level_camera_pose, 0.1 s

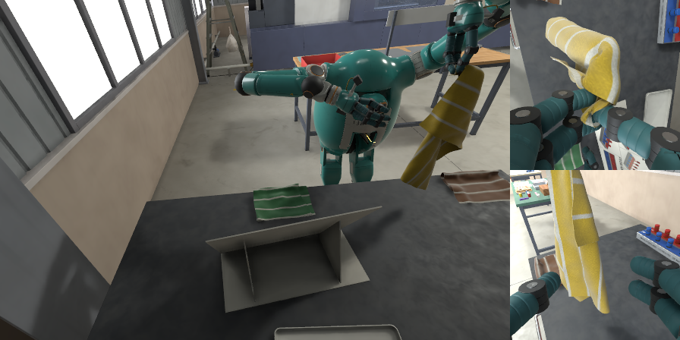R 363 367 711, 87 30 -39, -41 0 -91, 60, tips 0 -39 145, 12 38 146, -12 37 146. L 525 237 697, 1 95 -32, -9 -32 -94, 0, tips 0 6 143, 12 -7 146, -12 0 145. Base. Camera 720, -5 61 79, 100 9 0
R591592428587530461459500409060t500500500i500500500m500500500 L631559424501595468491468406000t500500500i500500500m500500500 B500500500

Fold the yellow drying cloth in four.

R591592427587530461460500409060 L631559424500595468500468405000t500476484i500521489m500519488
